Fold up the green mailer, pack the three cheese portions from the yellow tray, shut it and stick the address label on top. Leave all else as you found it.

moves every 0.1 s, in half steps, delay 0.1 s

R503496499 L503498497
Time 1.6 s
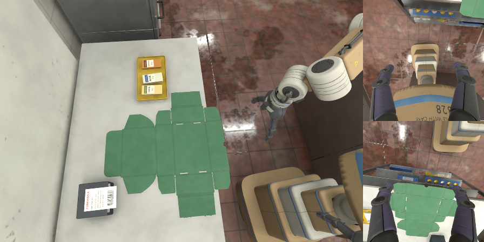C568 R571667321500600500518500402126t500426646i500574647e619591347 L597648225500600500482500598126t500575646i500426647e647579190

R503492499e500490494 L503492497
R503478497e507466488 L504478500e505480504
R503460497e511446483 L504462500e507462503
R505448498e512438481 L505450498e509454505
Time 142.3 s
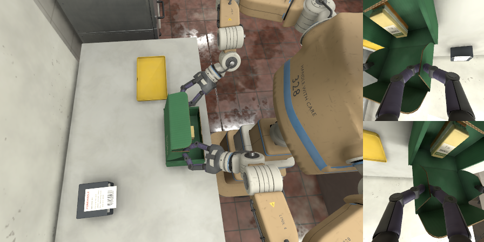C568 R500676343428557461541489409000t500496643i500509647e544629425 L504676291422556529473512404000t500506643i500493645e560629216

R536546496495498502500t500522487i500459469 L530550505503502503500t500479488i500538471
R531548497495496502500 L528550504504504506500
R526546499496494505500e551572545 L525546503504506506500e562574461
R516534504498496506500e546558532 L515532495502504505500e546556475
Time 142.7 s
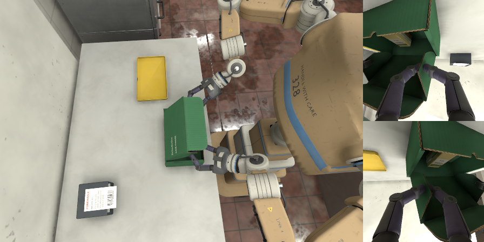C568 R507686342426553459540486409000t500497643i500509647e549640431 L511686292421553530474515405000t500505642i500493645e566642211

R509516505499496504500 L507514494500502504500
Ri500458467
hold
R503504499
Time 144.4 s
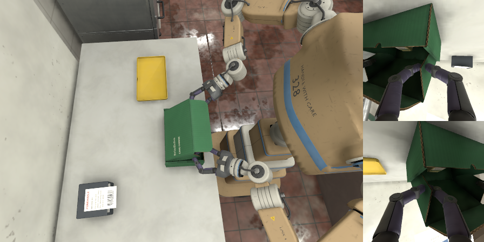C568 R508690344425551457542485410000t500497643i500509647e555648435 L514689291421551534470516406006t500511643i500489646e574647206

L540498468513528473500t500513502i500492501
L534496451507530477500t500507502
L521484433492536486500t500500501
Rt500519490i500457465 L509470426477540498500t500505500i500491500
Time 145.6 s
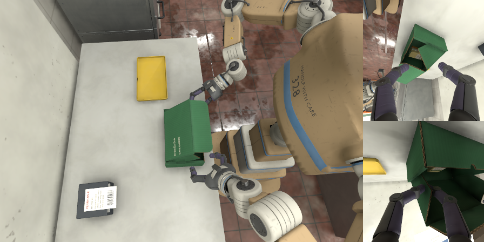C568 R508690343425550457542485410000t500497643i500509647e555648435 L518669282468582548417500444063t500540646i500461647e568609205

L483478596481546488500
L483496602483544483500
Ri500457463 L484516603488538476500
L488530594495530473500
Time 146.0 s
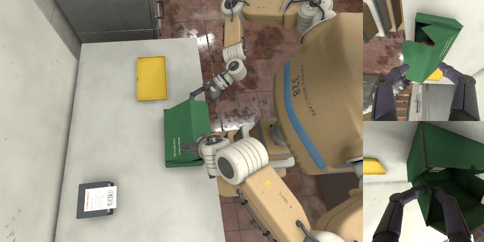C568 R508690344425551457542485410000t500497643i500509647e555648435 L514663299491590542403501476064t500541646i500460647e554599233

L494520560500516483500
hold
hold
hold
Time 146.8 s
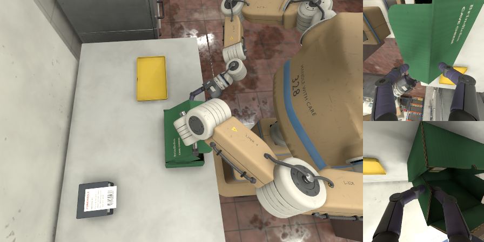C568 R508690344425551457542485410000t500496644i500509646e555648435 L512668315512592538401515494064t500541646i500460647e550599257

Ri500456462
hold
L504498495
hold
L504498495
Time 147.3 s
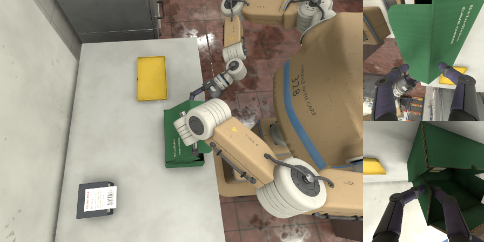C568 R508690344425551457542485410000t500496644i500509646e555648435 L512668315512592538401515494064t500541646i500460647e550599257

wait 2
L503498497
L503504499
L502514501501502498500
Rt500509496i500474484 L503520503
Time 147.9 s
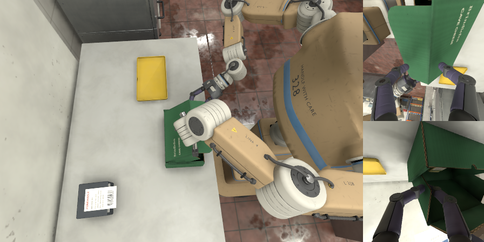C568 R508690344425551457542485410000t500496644i500509646e555648435 L512668315512592538401515494064t500541646i500460647e550600257

Rt500501500i500499500 L503518503499500497500
R502502494t500498500i500502500 L502512501499500497500
R504500495500500500500t500496500i500503499
R507498494t500491501i500505499
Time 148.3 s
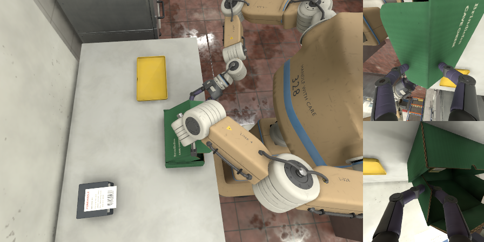C568 R509690344425551457542485410000t500495644i500511648e555648435 L511672316514592538402517494064t500541646i500460647e550602260

R510496495501500498500t500489501i500505499
R516496497498498495500t500485502i500508500
R523496502495494492500t500487501i500505500
R531498509491486484500t500495501
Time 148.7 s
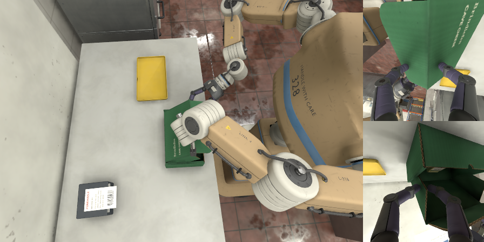C568 R510689343426552456542484411017t500483645i500517646e555647435 L511672316514591538402517495064t500541646i500460647e550602260

R535496520487478473500t500501500
R534494541491470473500
R521488564505464482500
R508476576519458494500t500488500i500513500
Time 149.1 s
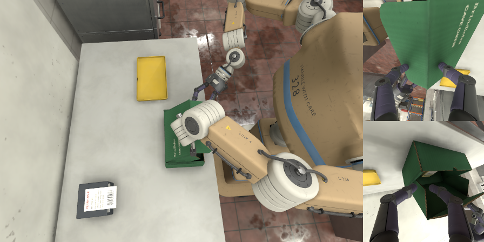C568 R517689348442558443550471419024t500479646i500520646e560639445 L511672316514591538402517495064t500541646i500460647e550602260

R493466568532454506500t500485500i500516500
R478462554539450517500t500487500
R464462538542450525500
R454462521541452528500
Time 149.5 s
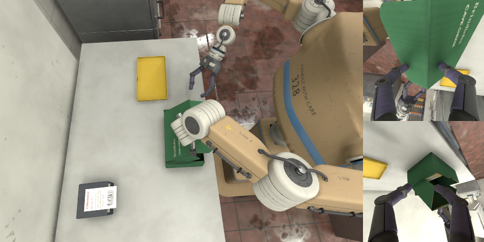C568 R516684362459568440575488435051t500466646i500533647e567627454 L511672316514591538402517494065t500541646i500460647e550602260

R448466512538452529500
R444470507537452531500
R444476502537452531500e459464461
R445480494537450531500 Le502494501
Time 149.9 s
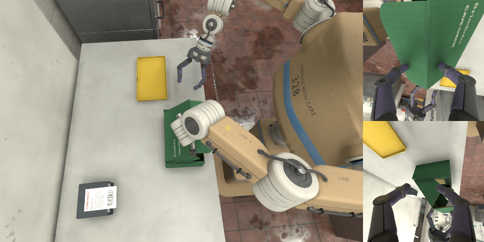C568 R505677366464576446592520466055t500464646i500536646e561620449 L511672316514591538402517494065t500541646i500460647e550602260

R449488487534450530500
R450496479534448530500 Lt500499500
R453500471532448529500
R459502461531448527500
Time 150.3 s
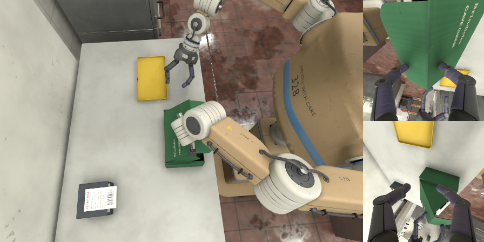C568 R493675364466581453590544510055t500464646i500536646e552613439 L511672316514592538402517495065t500541646i500460647e550601259

R461502455529446526500
R463506450529444526500
R465508446526444527500
R469510441526442527500
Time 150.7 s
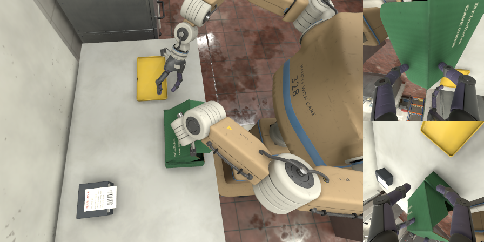C568 R484677355469585457568552552055t500464646i500536646e544610424 L511672316514592538402517495065t500541646i500460647e550601259

R472512438526442527500
R477518431524444526500
R483528427522442526500
R488538418521444525500
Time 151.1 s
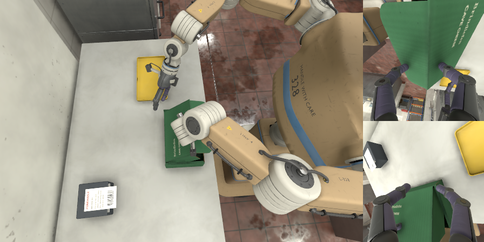C568 R477681342470587460529548583055t500464646i500536646e539608406 L511672316514592538402517495065t500541646i500460647e550601259

R493546416517452522500
R500556416514462514500
R506568421509474505500
R516562435504486501500
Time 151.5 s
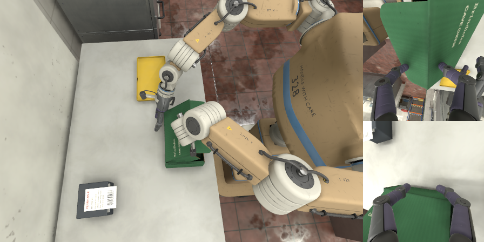C568 R475691325473588461490538592055t500464646i500536646e538614385 L511672316514591538402517495065t500541646i500460647e550601259

R523542462502494501500
R520522486
hold
R506500500
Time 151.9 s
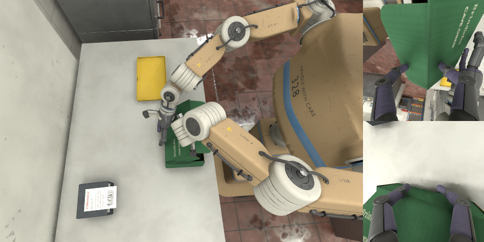C568 R478701315475589461484535592055t500464646i500536646e540621374 L511672315514591538402517495064t500541646i500460647e550601259

hold
hold
hold
R505496504
R507496505 L507498503
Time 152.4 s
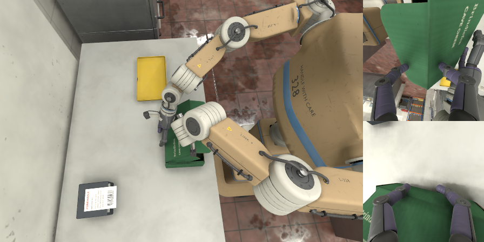C568 R478701315475589461484536592055t500464646i500536646e540622374 L511672316514591538402517495064t500541646i500460647e550601259

hold
R505496504
hold
hold
L506510500500500517500
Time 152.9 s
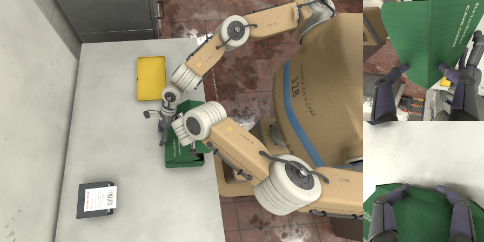C568 R478701316475589461484536592055t500464646i500536646e540621375 L511672316514592538402517494065t500541646i500460647e550601259

L507522498497500535500
L505528498498500538500
L503530499499500530500
L494530500501500520500
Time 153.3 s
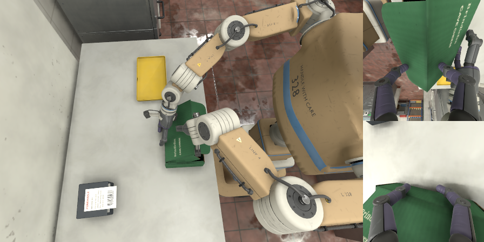C568 R478701316475589461484536592055t500464646i500536646e540621375 L512676316496593537400498495065t500540646i500459647e550603249

L485530501499500513500
L481530499500500506500i500502500
L483530500499500504500
L496532499499500515500i500503500
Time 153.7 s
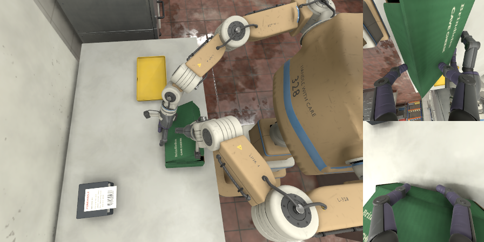C568 R478701316475589461484536592055t500464646i500536646e540621375 L509683316487592537401488495066t500540646i500458646e549607246

L511530500500500523500t500501500
L525522501500500517500
L530516501499500502500t500504500i500501501
L527516502501500481500t500502500
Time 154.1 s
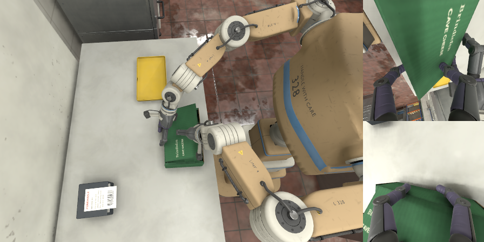C568 R478701316475589461484536592055t500464646i500536646e540621375 L509688316477590537403477495070t500543646i500457646e549611243

L525520501501500468500i500500501
L519526501502500473500t500497500i500498500
L515532501500500483500
L508522501t500494500
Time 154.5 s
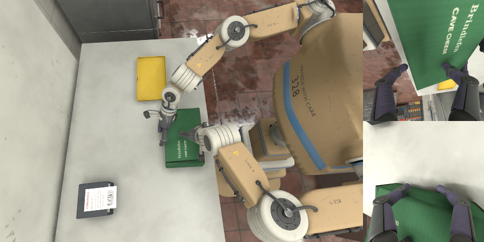C568 R478701316475589461484536592055t500464646i500536646e540621375 L514693316490592537401491494075t500549646i500458647e548614244

hold
Lt500494500
Lt500493500
hold
Lt500493501
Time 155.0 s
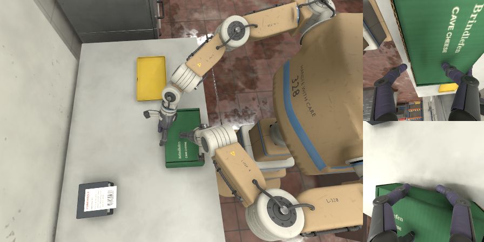C568 R478701316475589461484536592055t500464646i500536646e540621375 L514695316491592537400493494075t500547646i500456647e548616245

Lt500492501
hold
R504492501t500505500i500495500 L509500499t500492500
R499470502 L511476498t500492500
R495444502498502499500t500505500i500495500 L508448495t500492500i500505500
R498432506493500495500t500505500i500495500 L494430483498500506500t500487500i500511500
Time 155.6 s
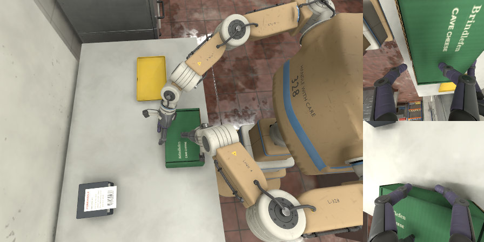C568 R477698315475589461484536592047t500468646i500532647e540620374 L515692316492592537400494494067t500539646i500456647e548615245

R504428512490498492500t500505500i500495500 L479432464496498516500t500488500i500512500
R508430518489496489500t500505500i500495500 L457446450493496529500t500488500i500512500
R509434523487496489500t500505500i500495500 L437462435491494541500t500492500i500513500
R513440528487498489500t500505500i500495500 L430470431489492547500t500494500i500513500
